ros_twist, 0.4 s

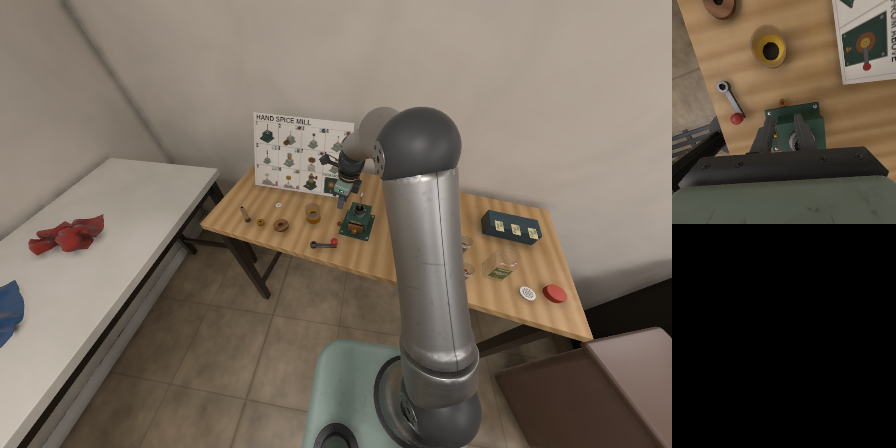R 560 223 125, 3 13 -99, 97 -24 0, 29. Base. Head 9 51. Camera 7 161 696, 62 9 -78, 15 -99 0

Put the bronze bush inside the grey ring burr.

twist: {linear: {x: -0.004, y: 0.028, z: -0.181}, angular: {x: -0.28, y: 0.06, z: 0.15}}
gripper: {position: 0.029}
cmd_vel: {linear: {x: 0.000, y: 0.000}, angular: {z: 0.000}}
head: {pan: 0.00, tilt: 0.00}
